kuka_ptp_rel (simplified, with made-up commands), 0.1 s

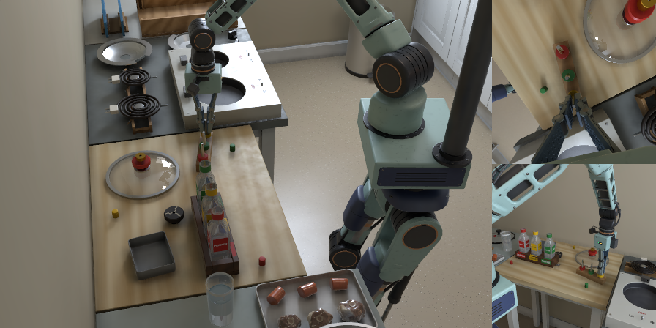R joints 48 48 39 100 -39 46 -80, 512 -171 929, 1 1 -100, 100 0 1, 8. Torso joints 436. Base. Camera 378 1264 1972, 1 -77 -64, -100 -1 0

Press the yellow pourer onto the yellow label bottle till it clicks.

PTP_REL {A1 0.77, A2 -1.82, A3 1.26, A4 -0.31, A5 1.57, A6 2.02, A7 -1.04}
GRIP(0.0)
